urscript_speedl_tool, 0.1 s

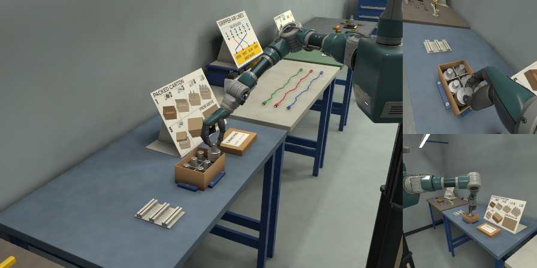R 52 751 1487, 4 96 -27, -98 -1 -19, 16, tips 15 31 124, 23 63 126, 6 62 125, -10 43 56, -22 42 51. Base. Camera 878, 0 43 90, 100 0 0

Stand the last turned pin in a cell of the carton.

speedl(in_tool([-0.032, -0.005, 0.112, 0.00, 0.00, 0.00]), a=5)
rq_move(252)
set_thumb([0.000, 0.000, 0.000])
set_index([0.000, 0.000, 0.000])
set_middle([0.000, 0.000, 0.000])
set_ring([0.000, 0.000, 0.000])
set_little([0.000, 0.000, 0.000])
set_base([0.000, 0.000, 0.00])
